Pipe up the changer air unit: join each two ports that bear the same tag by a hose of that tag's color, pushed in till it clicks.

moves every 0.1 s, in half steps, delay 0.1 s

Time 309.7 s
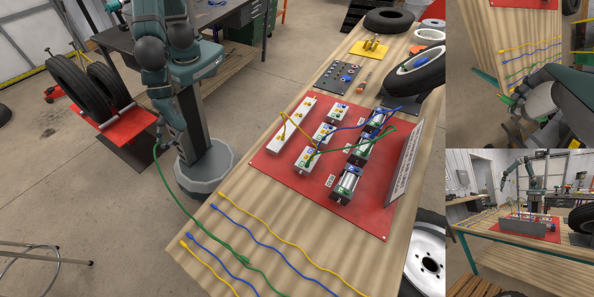C551 R448605348443578476579545459003t516536625i523556625m509552627e450509447

R502392528508550478500
R502392528508550478500
R501392530510550479500
R501394530508548481500
R501402527507546482500
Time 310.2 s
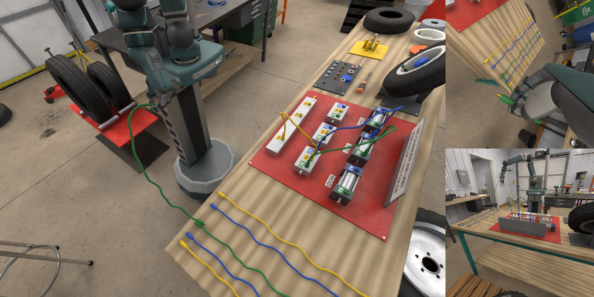C551 R449577358455589506561535429003t516536625i523556625m509552627e449505459

R500414524507542485500
R500434518506532490500
R500454513504522493500
R498478506
R499492502
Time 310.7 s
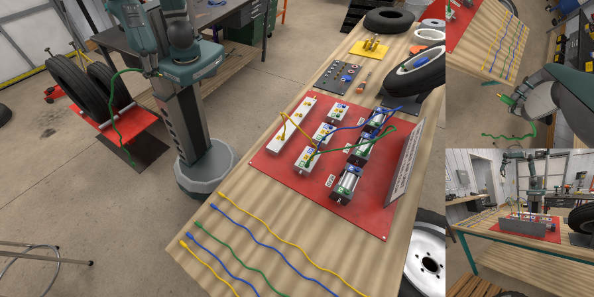C551 R450559363469593521542533415003t516536625i523557625m509552627e449504464

R498500499
hold
hold
hold
hold
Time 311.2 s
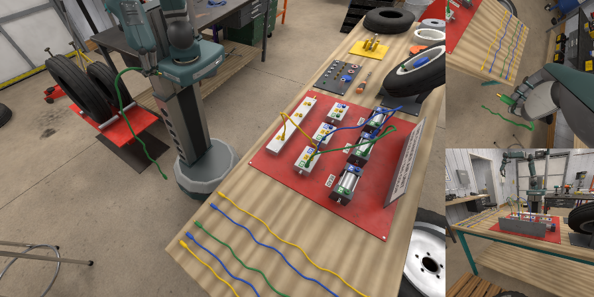C551 R450559363469593521542533415003t516536625i523557625m509552627e449504464

hold
hold
hold
hold
hold
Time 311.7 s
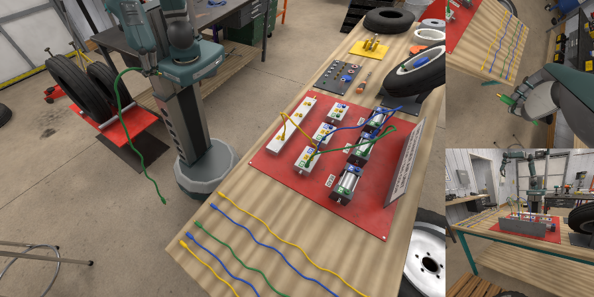C551 R450559363469593521542533415003t515536625i523557625m509552627e449504464

hold
hold
hold
hold
hold
